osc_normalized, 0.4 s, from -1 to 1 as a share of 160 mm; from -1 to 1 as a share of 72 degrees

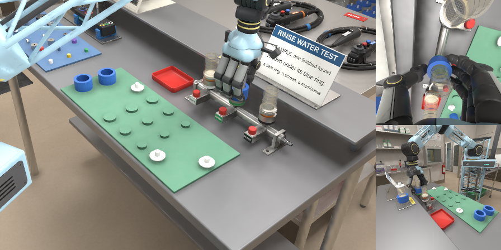R 802 -300 962, -3 2 -100, -96 27 4, 51, tips 0 -36 175, 30 29 177, 0 39 178, -30 29 177. Camera -231 -595 1626, 73 32 -60, 42 -91 4

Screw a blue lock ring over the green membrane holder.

[-0.004, -0.006, -0.002, 0.000, 0.000, -0.509, 0.53, 0.000, 0.024, -0.007, 0.000, -0.009, -0.003, 0.000, -0.018, -0.006, 0.000, -0.014, -0.006]
